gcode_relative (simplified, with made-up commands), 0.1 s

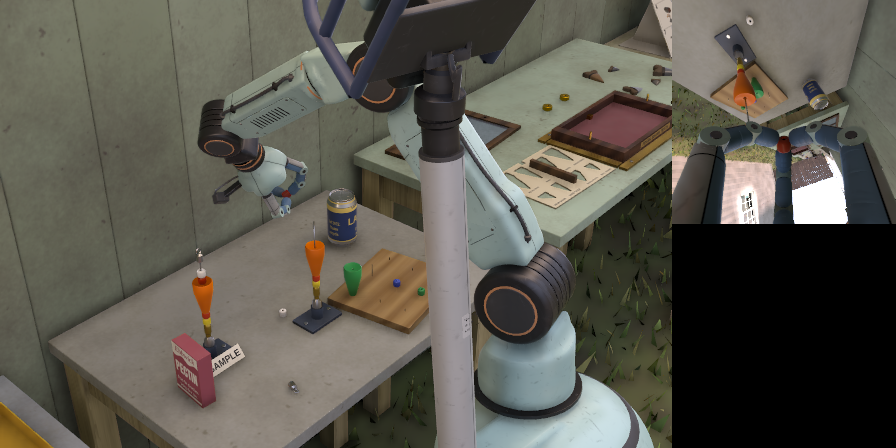R 520 8 271, 11 -60 -79, 64 -57 52, 12, tips 0 -15 132, 13 7 133, -12 6 132. Base. Camera -665 917 1119, 65 -56 -52, -66 -75 -2

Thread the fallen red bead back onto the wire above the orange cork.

G91 G1 X-3.6 Y-2.4 Z1.4 A-2.9 B0.4 C2.8 S0.0
